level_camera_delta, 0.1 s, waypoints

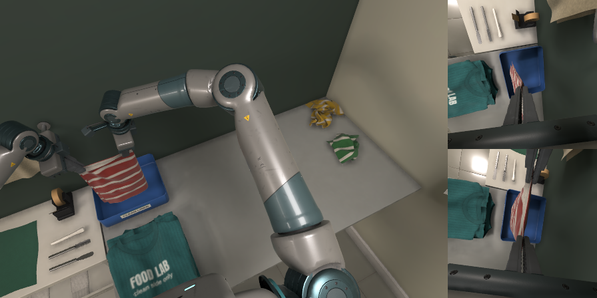R -368 731 557, -25 96 15, -40 -25 88, 5. L -507 734 495, 6 96 29, -41 -24 88, 4. Base. Camera 1119, -3 79 61, 100 4 0

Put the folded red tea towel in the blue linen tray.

R501530501499500500495 L500530500500500500502 B500500500
